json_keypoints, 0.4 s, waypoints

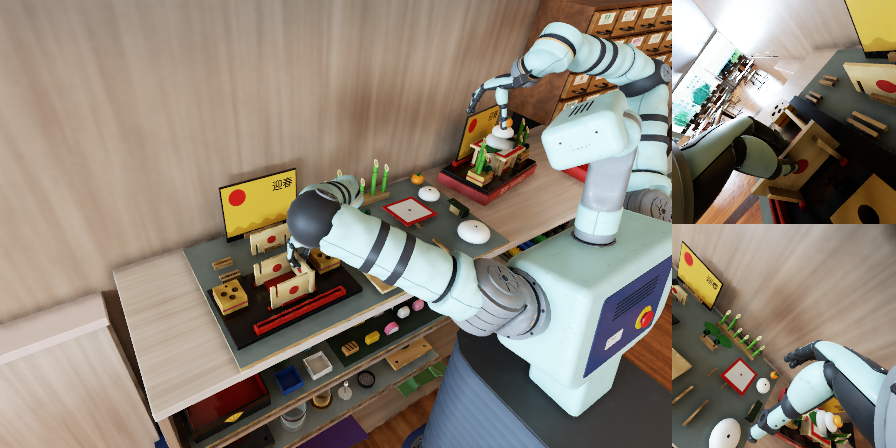R 431 -88 1209, 0 0 -100, 100 0 0, 81, tips 13 -10 103, 18 89 104, 3 90 105. L 504 361 895, -1 4 -100, -3 -100 -4, 2, tips 13 -33 105, 20 -48 106, 6 -47 106. Base. Camera -137 696 1584, 65 -44 -62, -53 -85 5
{"right": {"points": [430.7, -87.9, 1329.3, 380.3, -88.1, 1209.4, 480.9, -87.9, 1209.3], "thumb": [12.6, -10.4, 103.3], "index": [17.8, 89.0, 104.3], "middle": [3.4, 89.6, 105.3]}, "left": {"points": [504.5, 355.5, 1014.5, 503.3, 349.9, 894.1, 503.9, 371.6, 895.1], "thumb": [13.4, -33.3, 105.0], "index": [19.6, -48.2, 105.5], "middle": [6.0, -47.2, 105.7]}, "base": [0.0, 0.0, 0.000]}

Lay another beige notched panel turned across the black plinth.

{"left": {"points": [504.1, 355.7, 1005.4, 503.1, 350.9, 885.0, 503.6, 370.9, 885.9], "thumb": [13.9, -42.4, 102.0], "index": [18.8, -43.8, 104.1], "middle": [5.4, -42.0, 103.5]}, "base": [0.1, 0.0, 0.000]}
